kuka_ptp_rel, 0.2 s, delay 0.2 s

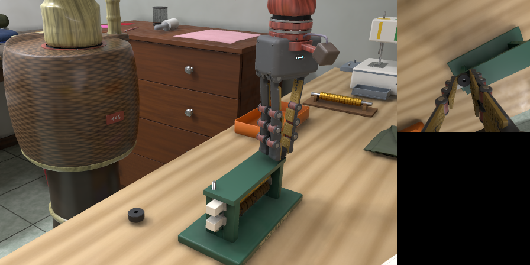R joints 6 42 21 62 0 54 -167, 764 -76 119, 0 0 -100, -34 -94 0, 25. Torso joints 250. Camera 1055 -620 383, -61 70 -38, 75 66 1

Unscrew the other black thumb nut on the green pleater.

PTP_REL {A1 -0.05, A2 0.24, A3 -0.12, A4 -0.25, A5 -0.20, A6 0.31, A7 22.41}
GRIP(35.3)
